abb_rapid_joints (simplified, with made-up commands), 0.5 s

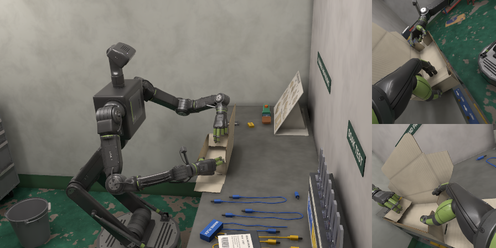R joints 10 33 -11 98 95 -41 13, 505 -145 71, 6 95 -31, 99 -2 12, 73, tips 26 5 125, 24 91 126, 11 96 125, -10 41 62, -21 40 56. L joints 48 28 -34 81 82 -91 -57, 502 128 55, -1 -7 -100, 2 100 -7, 45, tips 15 -17 124, 24 -76 125, 6 -78 125, -10 -40 66, -22 -39 59. Torso joints 370. Base. Camera 780 -1768 992, -21 89 -40, 98 20 -7
T_ROB_R: MoveAbsJ [10.1,32.9,-10.6,98.0,94.8,-41.4,13.4], v10, fine, tool0;
T_ROB_R: g_MoveTo 72.8;
T_ROB_R: Set_thumb [25.9,5.5,125.1];
T_ROB_R: Set_index [23.6,91.0,125.8];
T_ROB_R: Set_middle [11.2,95.6,124.5];
T_ROB_R: Set_ring [-9.5,40.5,61.6];
T_ROB_R: Set_little [-21.3,39.6,55.8];
T_ROB_L: MoveAbsJ [48.4,27.5,-33.7,81.3,82.2,-90.8,-57.1], v10, fine, tool0;
T_ROB_L: g_MoveTo 45.2;
T_ROB_L: Set_thumb [15.0,-17.0,124.4];
T_ROB_L: Set_index [23.7,-76.3,125.3];
T_ROB_L: Set_middle [6.2,-78.2,125.3];
T_ROB_L: Set_ring [-10.0,-40.0,66.0];
T_ROB_L: Set_little [-21.6,-39.0,59.4];
Set_torso [369.7];
Set_base [0.0,0.0,0.0];

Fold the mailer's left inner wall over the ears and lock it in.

T_ROB_R: MoveAbsJ [9.8,32.3,-10.9,96.7,95.1,-41.9,12.3], v20, fine, tool0;
T_ROB_R: g_MoveTo 72.2;
T_ROB_R: Set_thumb [15.0,4.2,125.1];
T_ROB_R: Set_index [23.7,91.4,125.8];
T_ROB_R: Set_middle [6.1,90.6,125.4];
T_ROB_R: Set_ring [-10.2,41.3,61.7];
T_ROB_R: Set_little [-21.1,40.5,55.2];
T_ROB_L: MoveAbsJ [50.2,26.7,-36.8,81.9,78.2,-91.8,-54.6], v30, fine, tool0;
T_ROB_L: g_MoveTo 44.4;
T_ROB_L: Set_thumb [15.0,-17.8,124.6];
T_ROB_L: Set_index [23.9,-76.9,124.9];
T_ROB_L: Set_middle [6.2,-76.5,125.8];
T_ROB_L: Set_ring [-9.5,-40.1,65.7];
T_ROB_L: Set_little [-21.4,-39.0,59.5];
Set_base [-0.1,-0.1,0.0];
